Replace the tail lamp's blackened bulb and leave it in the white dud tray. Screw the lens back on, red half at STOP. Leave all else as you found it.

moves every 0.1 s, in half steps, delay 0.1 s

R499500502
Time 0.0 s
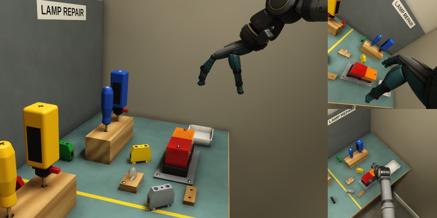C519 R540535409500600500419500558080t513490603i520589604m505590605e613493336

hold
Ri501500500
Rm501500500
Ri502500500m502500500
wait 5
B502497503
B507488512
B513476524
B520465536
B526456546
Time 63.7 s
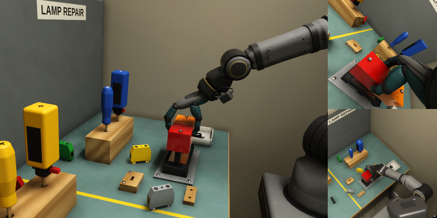C519 R522571418500600500403500523050t512508604i520571605m506571605e620496405

R500528500
R500514500
hold
hold
hold
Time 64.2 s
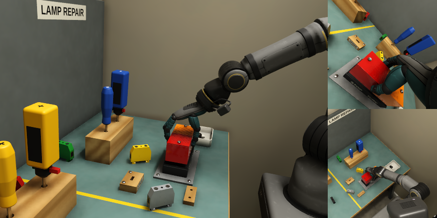C519 R522577417501600500403500524050t512508604i520571605m506571605e617495403

R499500502502502501500t502521497
R500500503
R500502503
R499502502502500501500
hold
R499502502
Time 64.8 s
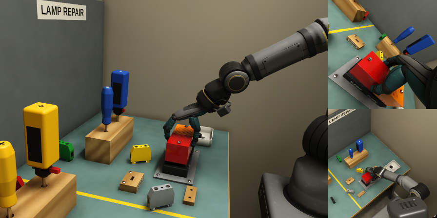C519 R522577418500600501403499525050t513508604i520571605m506571605e617494403

R499502502
R499504502
hold
R500502500
hold
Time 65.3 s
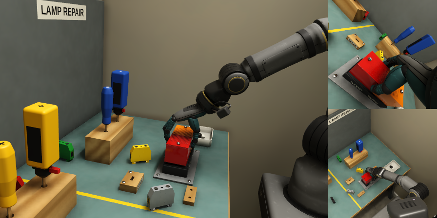C519 R522578418500600502403499525050t513508604i520571605m506571605e616494402

hold
R499500502
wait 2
R499502502500498500500
R500504500
R500508500498496499500
R500508500
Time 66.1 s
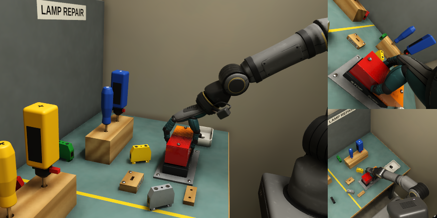C519 R522579418499600502403499524050t513508604i520571605m506571605e616494402

R499508502
R499508502
hold
hold
hold
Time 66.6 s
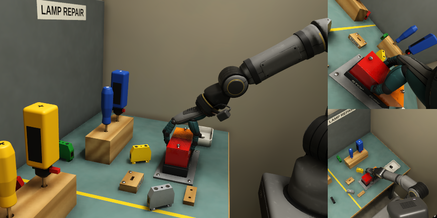C519 R522580418500600501403499523052t513507604i520572605m505572605e615494403

Rt501511499i500495500m499495499
Rt499500500i500500501m500499500
R500500500t500499500i500501500m500501500
R500494503t500499500i500501500m500502500
R501470506t500498500i500502499m500502500
R497440513t500498500i500503500m500503500e536512525
R487414525490500502500t500491500i500508500m500508500e535516539
R474404538482500503500e518516551
R456406550469498506500t500495500
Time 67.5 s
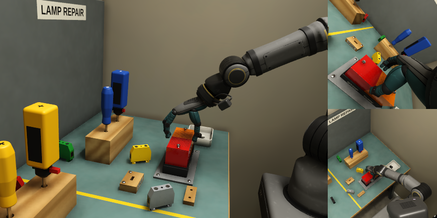C519 R522572419500600500403499523061t512502604i520576605m505576605e620496406

R444412558462498508500m500501500
R438416563455498510500
R435418563455500510500
R435418563455500510500e445538582
R435420563455500510500e440548585
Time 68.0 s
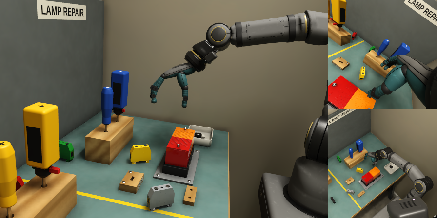C519 R510552430494596472402500522070t512497604i520581605m505581605e615500420

R432422563455500510500
R426428561455500510500
R411440554455500510500
R398458545455500510500
R390490536465500508500
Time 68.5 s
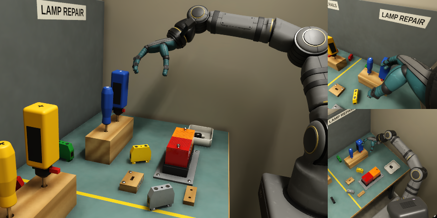C519 R495535443488581442402500521070t512497604i520581605m505581605e598512437

R396524528475500505500
R425564516486500504500
R455592510
R481610505
R492616504
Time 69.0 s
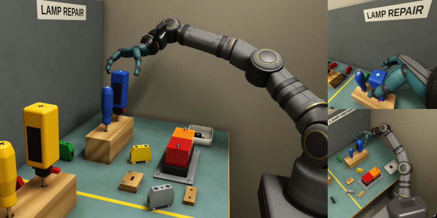C519 R476541448486568428402501520070t512497604i520581605m505581605e577528442

R494612501
R497602500
R500580500
R506560499
R514534499
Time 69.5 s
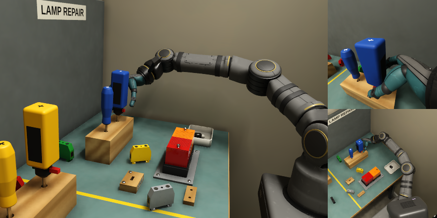C519 R475565448485568428402500521070t512497604i520581605m505581605e580535448

R518514497
R521502497
R519500495
R515500497
Ri499496501
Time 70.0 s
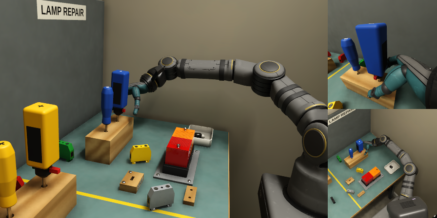C519 R478569448485568428402500521072t512497604i521584604m505581605e585535450

Ri499496501
hold
hold
R483492502
R471480504
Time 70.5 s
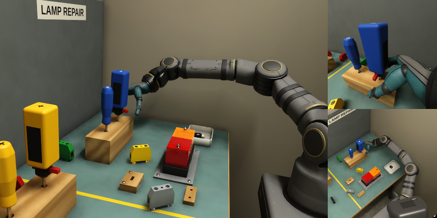C519 R479569448485568428402500521071t512497604i520581605m505581605e586535450

R472448505
R485420503503500500500i500501500
R497408500513502497500
R499418494524500496500
R501444493536500494500e494442464
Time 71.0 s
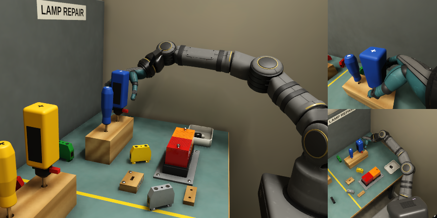C519 R476556449485571431402500521070t512497604i520581606m505581605e580532446

R499466492542500493500e495442462
R498484493546500491500
R498492493545500490500
R499496492545500490500
R499498492546500491500
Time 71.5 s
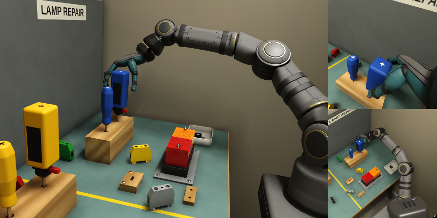C519 R475551448491589456402500521070t512497604i520581606m505581605e579521438

R498500490547500490500
R496500492547500490500
R498500490547500490500
R499500492543500492500
R499500494531500494500
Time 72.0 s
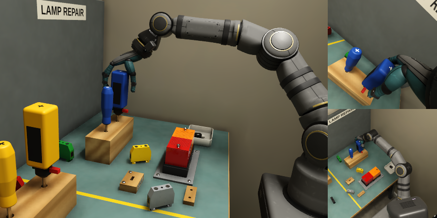C519 R475551447498599490402500521070t512497604i520581606m505581605e578513430

hold
hold
hold
R498498499500506500500t500504500i500498500m500497500
R498496499500510500500t500507500i500496500m500495500
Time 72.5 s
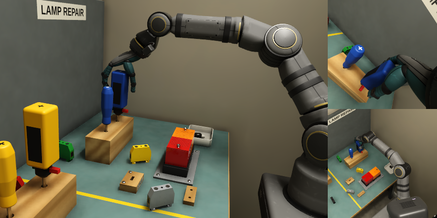C519 R475551447500600500402500521070t512497604i520581606m505581605e577510427

R498496499500510500500m500495500
Rt500506500i500496500m500495500
Rt500506500i500496500m500495500
Rt500506500i500496500m500495500
Rt500505500i500496500m500495500
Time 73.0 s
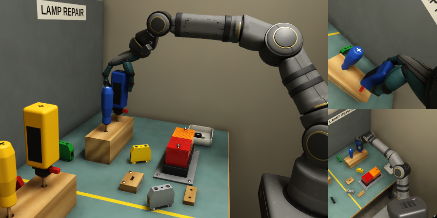C519 R475551446500600500403500526054t513507604i520575606m505573605e577510425

Rt500505500i500496500m500495500
Rt500505500i500496500m500495500
Ri500496500m500495500
Rt500504500i500496500m500495500
Rt500499500i500496500m500498500
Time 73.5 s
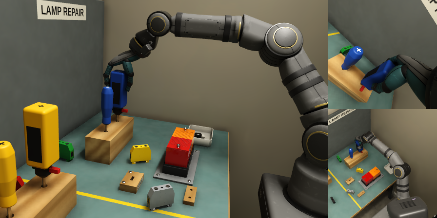C519 R475551446500600500403500526041t512513604i520569606m505566605e577510425

Ri500495500m500501500
Ri500495500m500501500
Ri500495500
Rt500503500i500499500m500498500
Rt501508499i500498499m500496499
Rt501513499i500496499m500494499
